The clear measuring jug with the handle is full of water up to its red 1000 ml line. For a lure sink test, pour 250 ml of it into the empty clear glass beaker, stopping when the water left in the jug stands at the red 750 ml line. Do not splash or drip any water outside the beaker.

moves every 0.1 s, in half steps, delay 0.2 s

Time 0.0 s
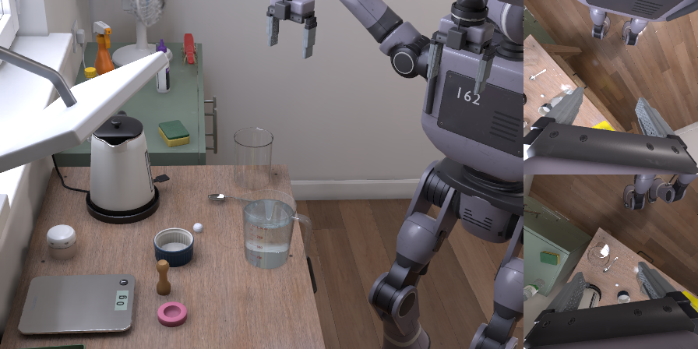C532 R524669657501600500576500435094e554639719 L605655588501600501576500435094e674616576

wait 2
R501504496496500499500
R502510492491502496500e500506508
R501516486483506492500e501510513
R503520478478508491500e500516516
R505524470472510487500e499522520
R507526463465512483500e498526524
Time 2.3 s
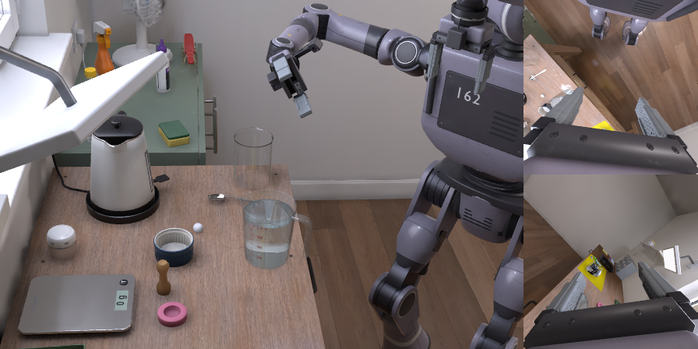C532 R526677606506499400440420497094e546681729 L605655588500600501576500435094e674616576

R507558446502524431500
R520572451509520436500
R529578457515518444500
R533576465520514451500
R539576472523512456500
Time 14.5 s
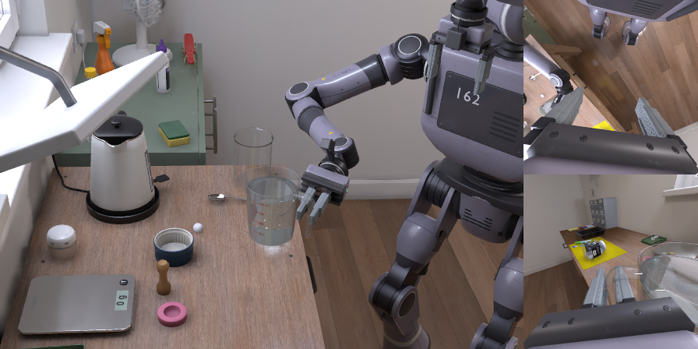C532 R532723562456522413410490543018e538712680 L605655588501600501576500435094e674616576

R503478507
R502464511
R499454514502502509500
R490444514502508509500
R483436510500514508500
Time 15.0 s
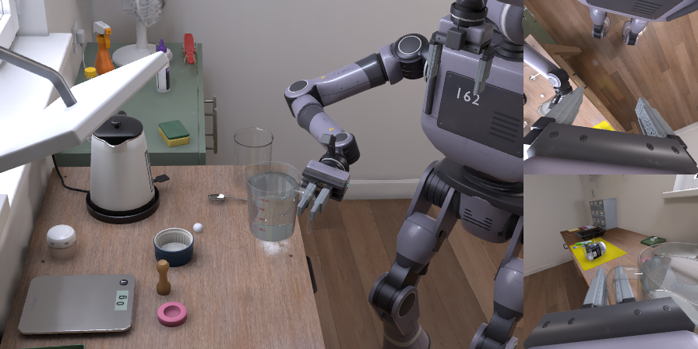C532 R532720563456522413410490543018e537711680 L605655588501600501576500435094e674616576

R473430508500524508500
R464434506501532506500
R456440504503536507500
R453452505503536507500
R452460511503536505500
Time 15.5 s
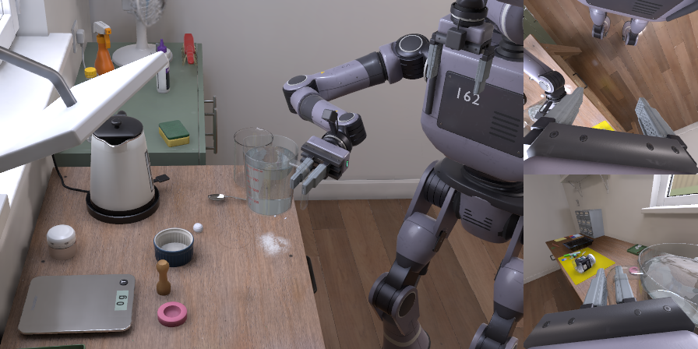C532 R526704566441520422419490558018e536706676 L605655588501600501576500435094e674616576

R449466515503536505500
R448470519505536505500
R447474522505538505500
R446478528505538503500
R445482532505536503500
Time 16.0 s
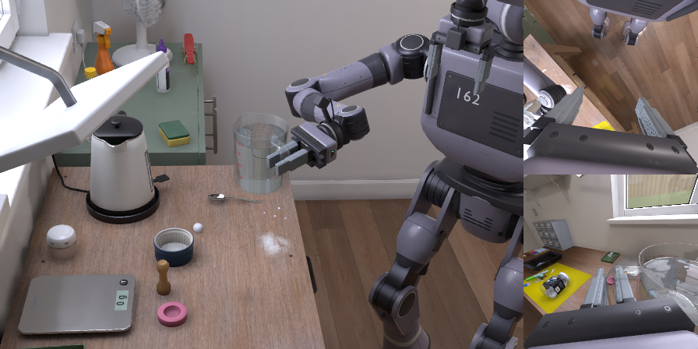C532 R512695568418518446444490582018e537703665 L605655588501600501576500435094e674616576

R444486536505536503500
R443488540505538503500
R444492544505538503500
R443494550506538501500
R444496555506536501500
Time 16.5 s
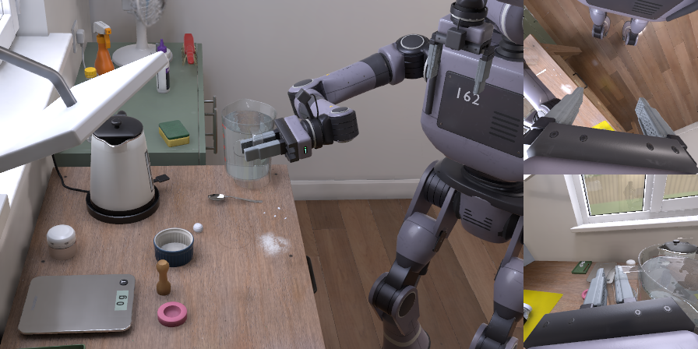C532 R497692577404518477475490596018e538700659 L605655588501600501576500435094e674616576

R445500559506536501500
R446508563506538499500
R447514568504538499500
R450524570504538499500
R451534575504536499500
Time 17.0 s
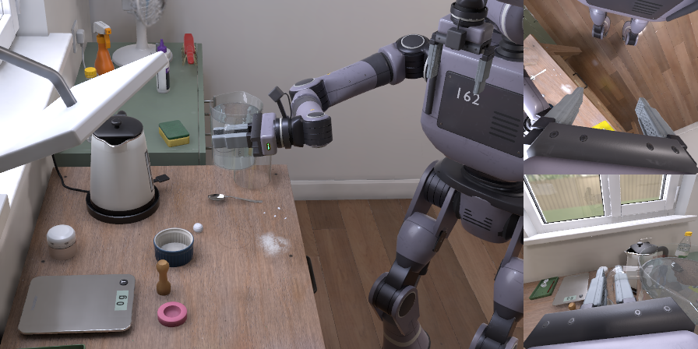C532 R482693592402517511509491599018e539699656 L605655588501600501576500435094e674616576

R458546566502532499500
R466550556500528500500
R481550537498518501500
R491546519498508501500
R498538508500502500500e501508504
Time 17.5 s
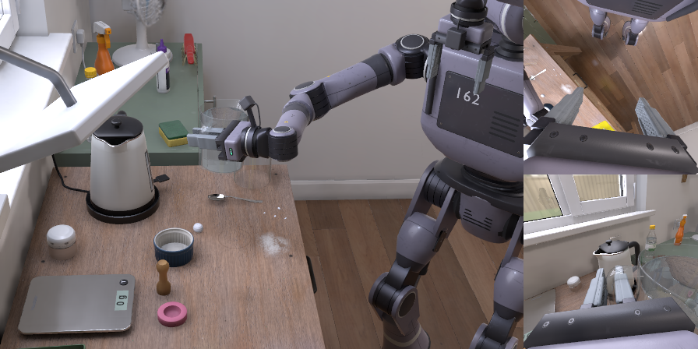C532 R469704610410516540539495592018e539701657 L605655588501600501576500435094e674616576

R501532502502500499500e501504502
R502520500e502502500
R504514499506500493500e503504497
hold
R502498500508500494500
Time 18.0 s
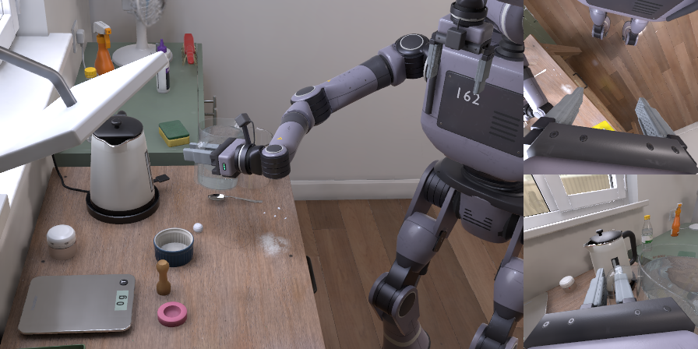C532 R467715612410515542542501591018e540705658 L605655588501600501576500435094e674616576

R502494500508500494500
hold
R502494500505500495500
R502494500505500495500
hold
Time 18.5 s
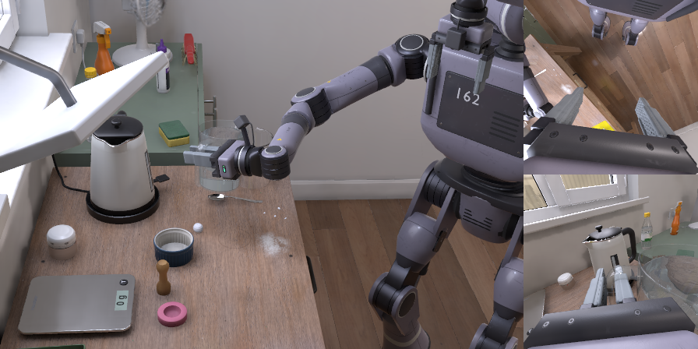C532 R468716612411518542543499590018e540705657 L605655588501600501576500435094e674616576

R502494500507500496500
Re507510496
Re514526495
R504496499e520532492
Re523540489
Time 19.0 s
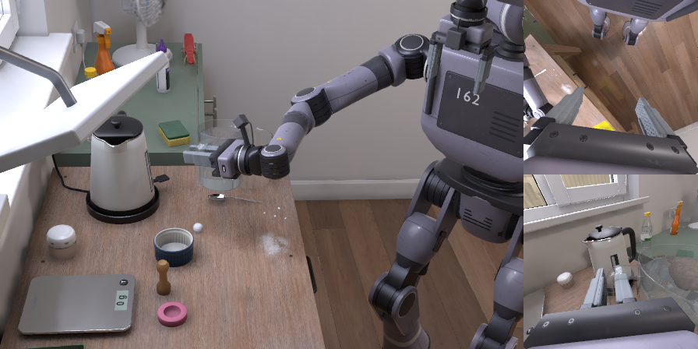C532 R467716612411519542542499591018e541706657 L605655588501600501576500435094e674616576

Re526536486
Re526536484
Re529534482
Re532532479
R502492500e546540470
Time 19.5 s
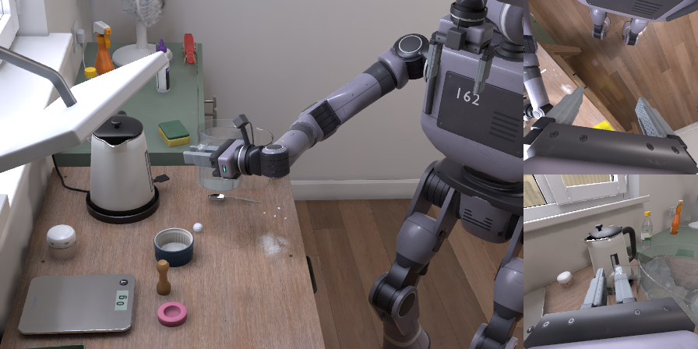C532 R468717612411519542542498591018e546714654 L605655588501600501576500435094e674616576

Re539532474
Re530516478
Re527516480
Re527518480
Re527516480
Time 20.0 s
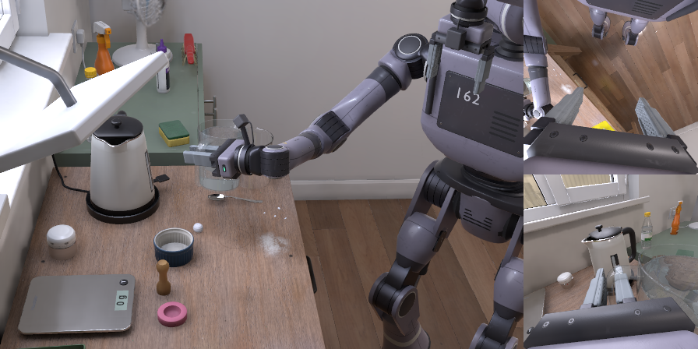C532 R468716612411519542542499591019e551719650 L605655588501600501576500435094e674616576

Re527516480
Re527516480
hold
hold
R502494500
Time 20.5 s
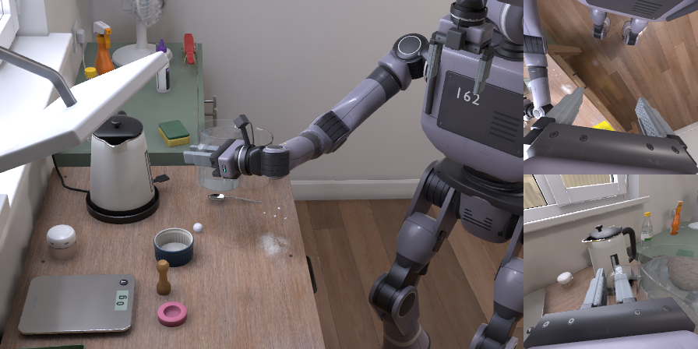C532 R468716612411519542542498591019e551719650 L605655588501600501576500435094e674616576

hold
hold
hold
hold
hold
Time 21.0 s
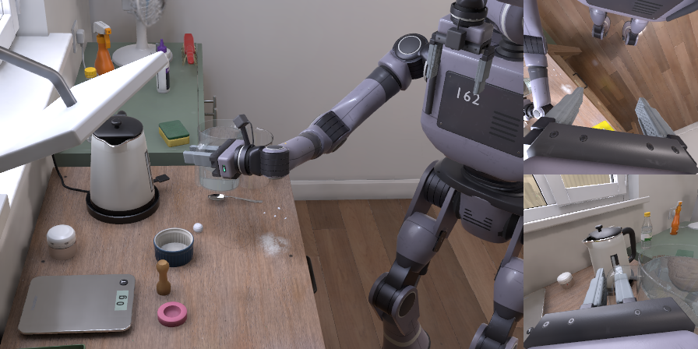C532 R468716612411519542543498590019e551719650 L605655588501600501576500435094e674616576

hold
hold
hold
R503494503
R505494505505500497500
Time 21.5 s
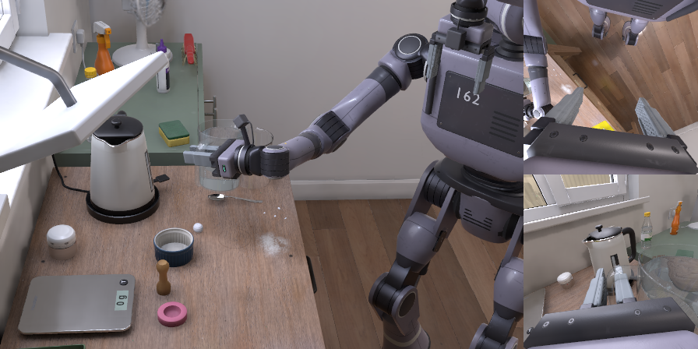C532 R468716612411519542543498590019e551719650 L605655588501600501576500435094e674616576

R508492510504500499500
R509492512504500499500
R512490517502502500500
R514490520502502500500
R514490520502500500500
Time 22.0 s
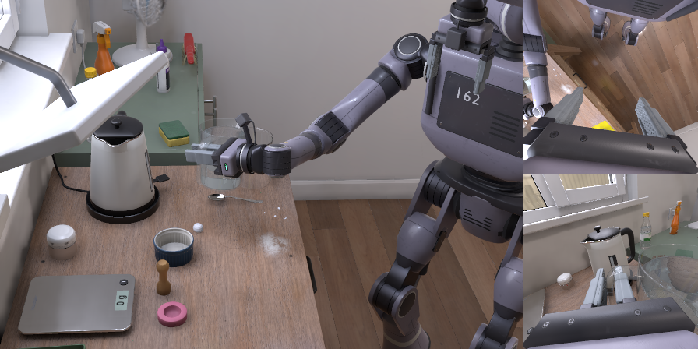C532 R469716614411518542542500591019e551721652 L605655588501600501576500435094e674616576

R516488520502500500500
R516486520500502502500
R516486520500502502500
R514486520498502501500
R512484519497500503500
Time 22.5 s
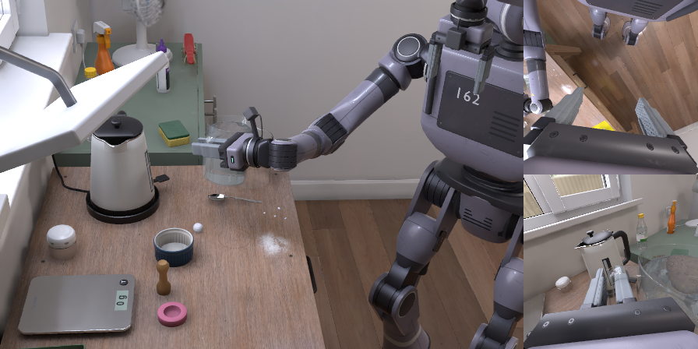C532 R472714619411517542543505590019e551725658 L605655588501600501576500435094e674616576

R511482515497500503500
R509482512497500503500
R510478511493502504500
R509472512488500507500
R509470514486500507500
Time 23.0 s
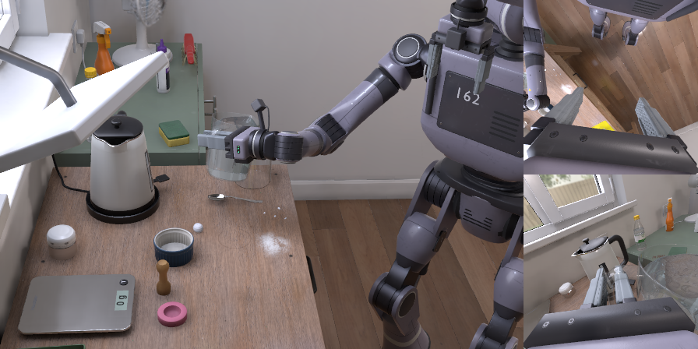C532 R475711624410516541543516589019e552727663 L605655588501600501576500435094e674616576

R509472514488500507500
R508476510490500508500
R506480508490500506500
R505484505493500503500
R503490503498500501500
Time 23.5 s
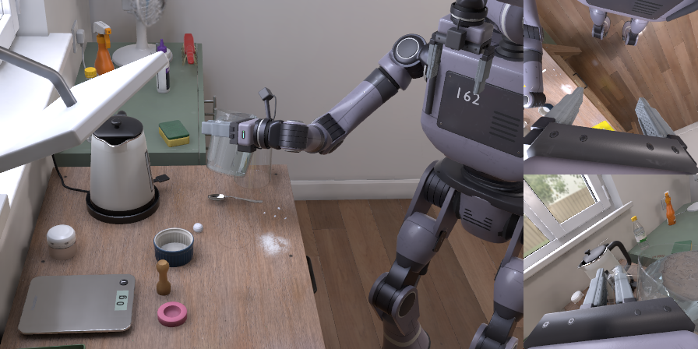C532 R477706627409514539541531586018e551729665 L605655588501600501576500435094e674616576

R504492501500500502500
R504494501500500500500
R503492503500500500500
R503492503500500502500
R503492503498500501500
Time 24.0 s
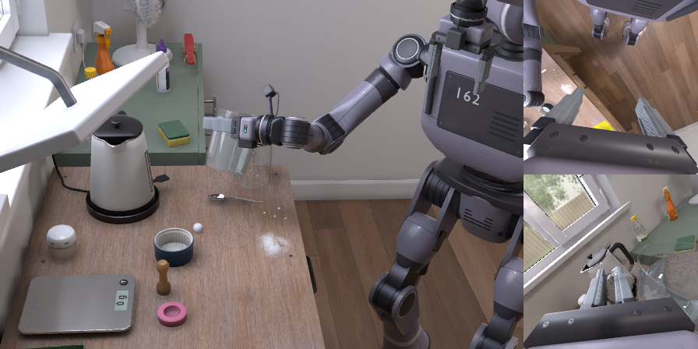C532 R477704628408513538540539583018e552729666 L605655588501600501576500435094e674616576

R503492503498500501500
R503492503498500501500
R503492503498500501500
hold
hold
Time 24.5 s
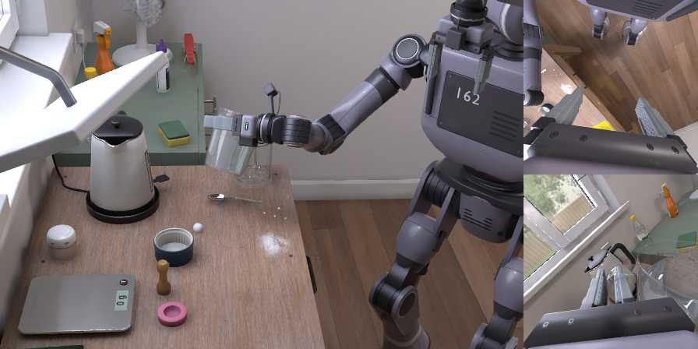C532 R478703628408512537539544581017e552730666 L605655588501600501576500435094e674616576

hold
hold
R504494501500500500500
R506494501495500503500
R506494501495500503500
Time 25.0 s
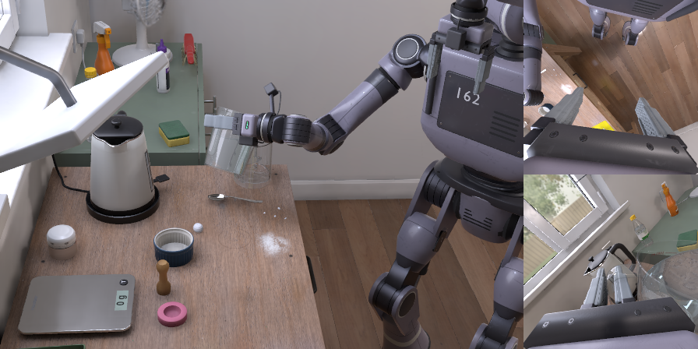C532 R478703628408512537538546580017e552730666 L605655588501600501576500435094e674616576

R504492501497500503500
R501492502500500502500
R501494502500500500500
R503494503498500500500
hold
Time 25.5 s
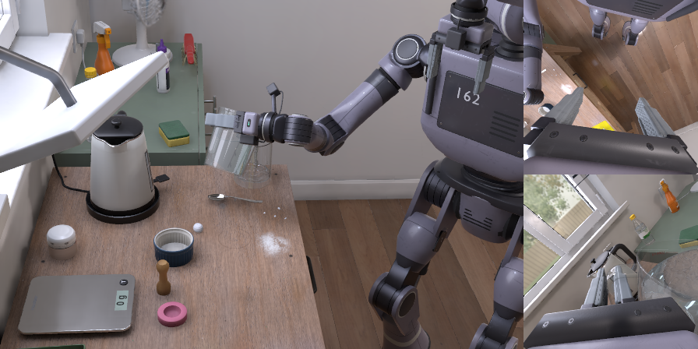C532 R478702629407511536536552577016e553731667 L605655588501600501576500435094e674616576

R504494501500500500500
R502494500500500502500
R503494503498500501500
R503492503498500501500
R503492503498500501500
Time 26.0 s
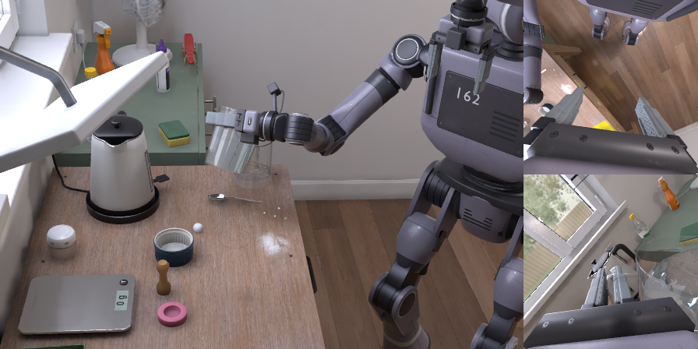C532 R479702629407510536535556575015e553731667 L605655588501600501576500435094e674616576

R501492502500500502500
hold
hold
hold
hold
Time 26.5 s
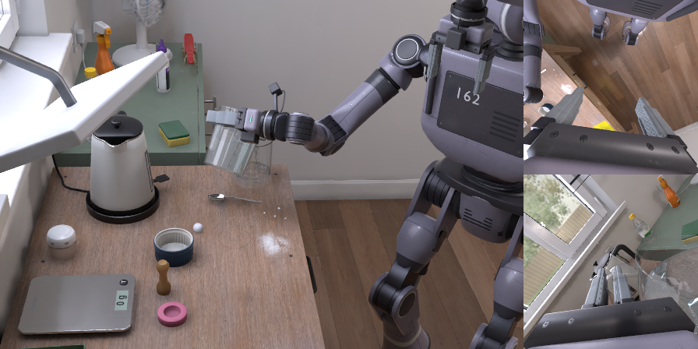C532 R479701630407509536534559573015e553731668 L605655588501600501576500435094e674616576

R500494500498500500500
R500494500496500501500
R501494502495500503500
R503494503495500503500
R503492505495500503500
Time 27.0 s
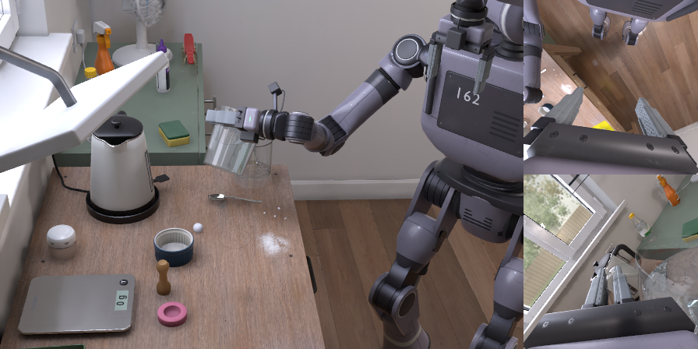C532 R478701630407509535533562571015e553732668 L605655588501600501576500435094e674616576

R503490503498500501500
R503492503500500502500
R503492503
R503492503500500500500
R503492503498502500500
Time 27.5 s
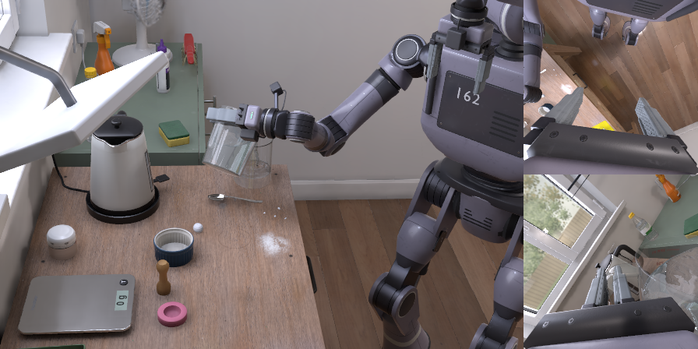C532 R479700631407508535531566568015e554732668 L605655588501600501576500435094e674616576

hold
R502494500500500500500
R499500496505500497500
R496506491512500495500
R495510488516500492500
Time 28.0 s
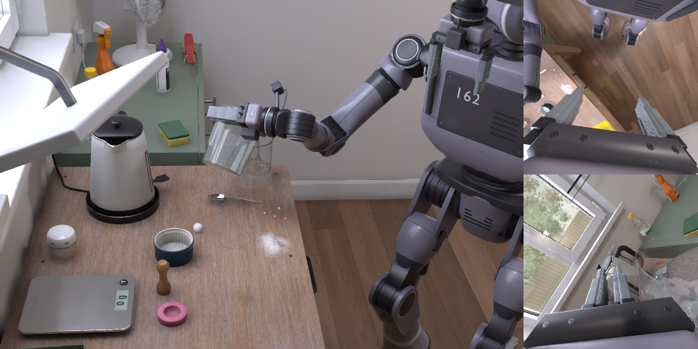C532 R479699631407508535531568567015e554732668 L605655588501600501576500435094e674616576

R495508488519500490500
R495506486519500488500
R495508486519498488500
R493510484519498488500
R492510484521500489500
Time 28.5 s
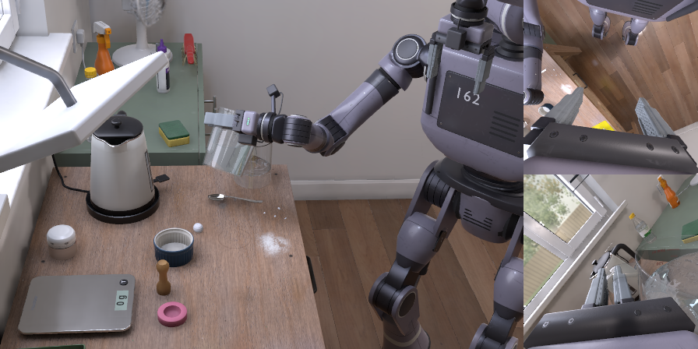C532 R477703628408510537536555575015e553730666 L605655588501600501576500435094e674616576

R489514479524500487500
R488520474526500486500
R486522472526500484500
R486520472529500482500
R488518474531500483500
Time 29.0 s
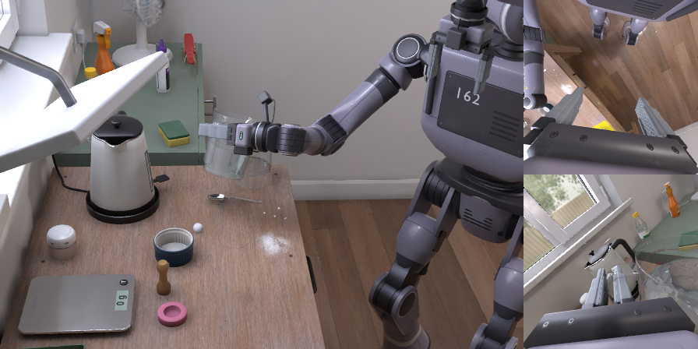C532 R475707623409513538540538583015e552728662 L605655588501600501576500435094e674616576

R489516477531500483500
R491514479526500484500
R492510484524498485500
R493508486522498487500
R496506489519500488500
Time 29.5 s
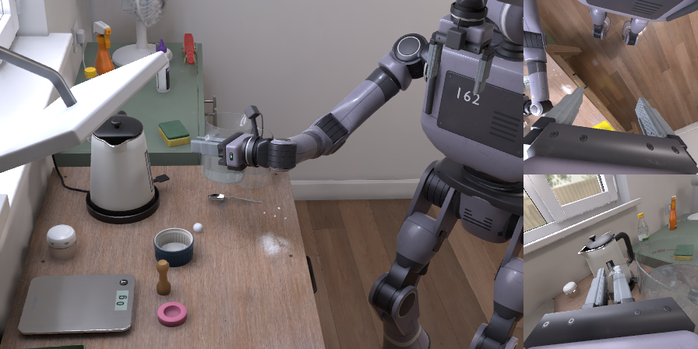C532 R471713617411516542544512589015e552723655 L605655588501600501576500435094e674616576

R498502491514500491500
R499500496512500495500
hold
hold
R502496499505500497500
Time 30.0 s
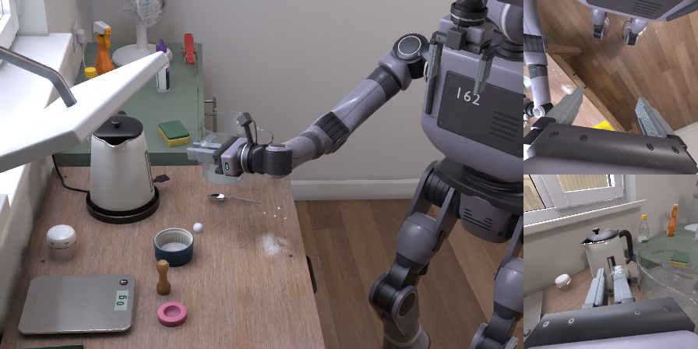C532 R469715614412517544544498590016e551720652 L605655588501600501576500435094e674616576

R502496500
R502494500507500496500
R502488500
R502478500
R502464499
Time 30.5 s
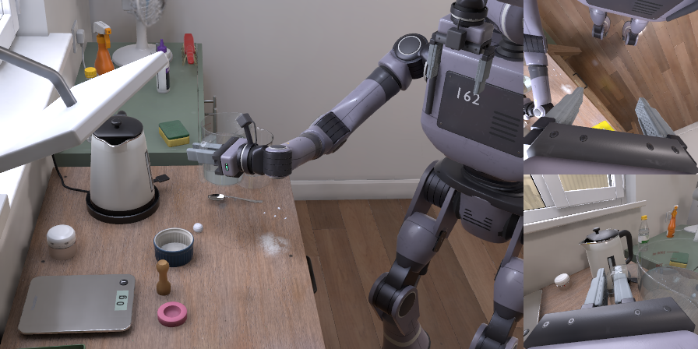C532 R469715614412517544544497590016e551720651 L605655588501600501576500435094e674616576

R503452495505498497500
R510442482505494495500
R518436465505488495500
R532438444505478497500
R542446428505470497500
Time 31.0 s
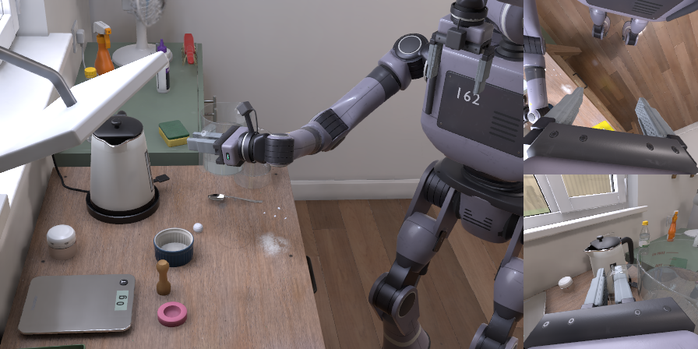C532 R470705611411518541541495591017e550716649 L605655588501600501576500435094e674616576

R548458421505466497500
R550468419505464497500
R553480424504462499500
R553486432504462499500
R554492437506462499500
